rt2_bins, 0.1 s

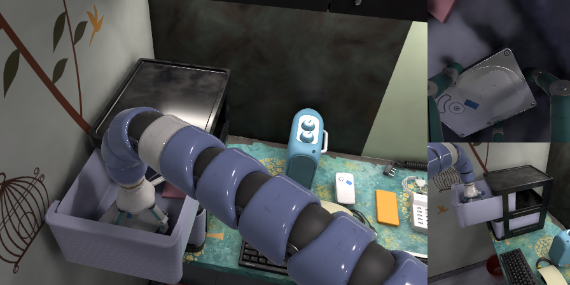R 792 177 263, -5 -3 -100, -89 45 3, 104, tips 0 -67 147, 43 22 148, -56 30 147. Camera 239 332 1060, 61 -39 -69, -54 -84 1

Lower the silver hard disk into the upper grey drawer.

0 128 128 124 128 128 128 96 128 131 128 125 127 128 130 127 128
